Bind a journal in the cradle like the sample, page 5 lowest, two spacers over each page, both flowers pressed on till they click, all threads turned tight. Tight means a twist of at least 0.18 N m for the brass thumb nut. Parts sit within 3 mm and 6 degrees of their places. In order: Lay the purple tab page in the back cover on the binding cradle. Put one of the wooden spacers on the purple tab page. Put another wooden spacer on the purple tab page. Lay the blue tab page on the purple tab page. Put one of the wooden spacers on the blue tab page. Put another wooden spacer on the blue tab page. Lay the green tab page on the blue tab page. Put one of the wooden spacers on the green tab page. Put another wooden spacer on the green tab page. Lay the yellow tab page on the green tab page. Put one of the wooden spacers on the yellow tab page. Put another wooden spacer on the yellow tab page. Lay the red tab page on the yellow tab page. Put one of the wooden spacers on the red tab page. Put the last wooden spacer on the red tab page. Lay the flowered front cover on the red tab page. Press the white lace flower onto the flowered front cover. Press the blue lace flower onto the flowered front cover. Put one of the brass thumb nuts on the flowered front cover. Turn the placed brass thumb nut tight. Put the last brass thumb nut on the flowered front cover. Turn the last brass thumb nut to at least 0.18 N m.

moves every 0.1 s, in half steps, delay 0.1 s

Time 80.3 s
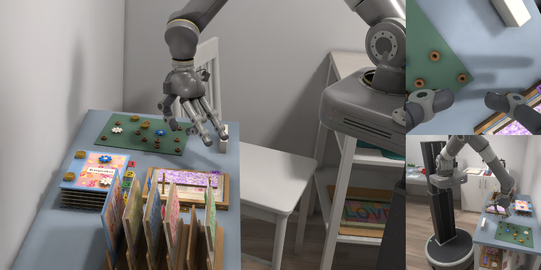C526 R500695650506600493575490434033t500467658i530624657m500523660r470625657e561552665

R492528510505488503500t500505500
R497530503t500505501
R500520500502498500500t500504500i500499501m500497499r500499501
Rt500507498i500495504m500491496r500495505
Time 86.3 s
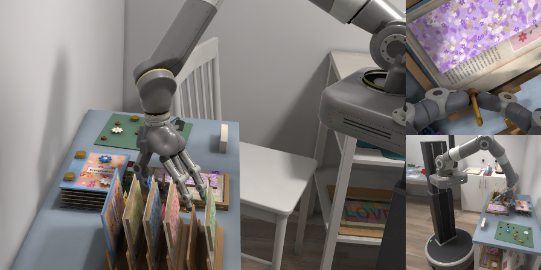C526 R492705589512599492584486447008t500483658i530600673m500514660r470600673e537564634

Rt500497500m500502500
Rt500496500m500504500
Rt500494500i500510494m500507500r500510494
Ri500517490r500517490
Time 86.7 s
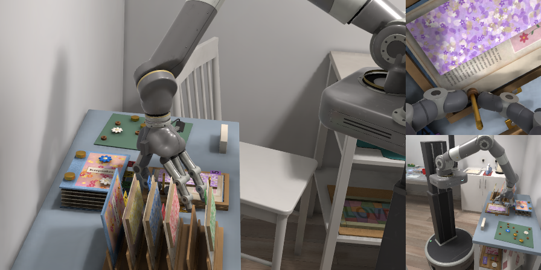C526 R492705589512599492584486447015t500479658i530602673m500517660r470602673e538564634

Ri500519488r500519488
Ri500514490r500514490
Ri500508493r500508493
Rr500505495
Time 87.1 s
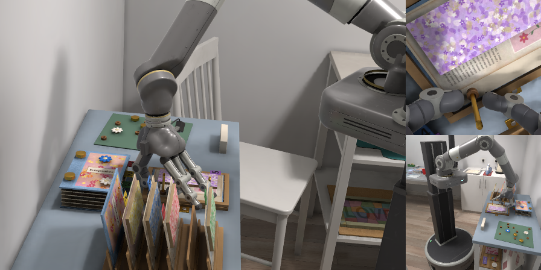C526 R492705589512599492584486447021t500476658i530621661m500521660r470620661e538564634

Ri500503497
Ri500505496r500502498
hold
Ri500503497
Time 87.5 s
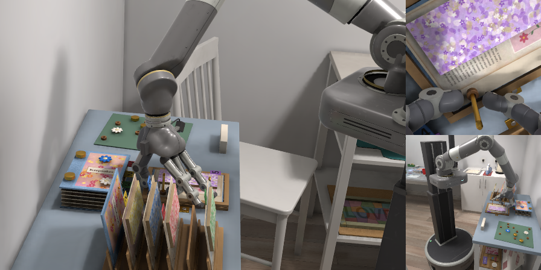C526 R492705589512599492584486447022t500476658i530623659m500521660r470624657e538564634

R500496500t500499500m500501500r500501500
R500476500
R500452500
R500420502
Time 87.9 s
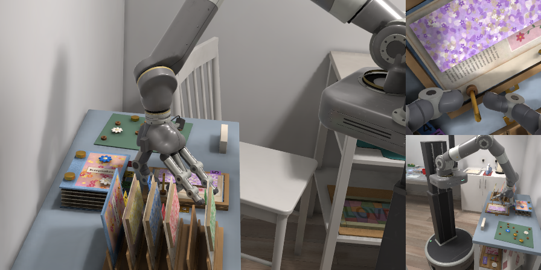C526 R492702589512599492584486447023t500475658i530624657m500522660r470625656e538562634

R500400508500502500500
R502410537502510500500
R505436571502518500500
R506478595500526500500
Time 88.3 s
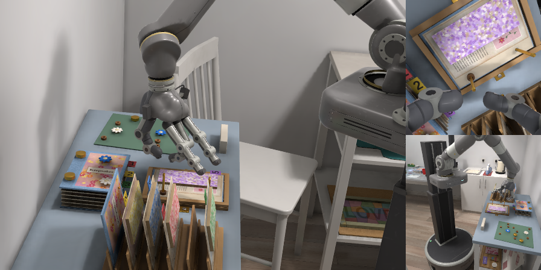C526 R493681597510599493580488441024t500475658i530625657m500522660r470625657e550547639

R507516610502530500500
R506534614502532500500
R508536612502532500500
R508536614504530501500
